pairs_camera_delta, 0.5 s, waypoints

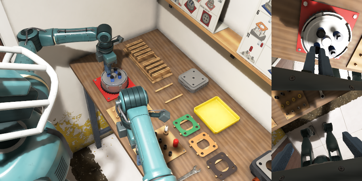R -6 160 870, 0 66 75, 32 71 -63, 110. L -129 -96 1349, 0 66 75, 51 64 -57, 9. Base. Camera 1047, 0 -66 -75

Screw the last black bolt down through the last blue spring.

R: position x=+0 y=-1 z=+0 | L: position x=+0 y=-1 z=+0 rotation rx=+0.0 ry=-4.9 rz=-5.6 grip=+15 | base forward=+0 left=+0 turn_left=+0.0
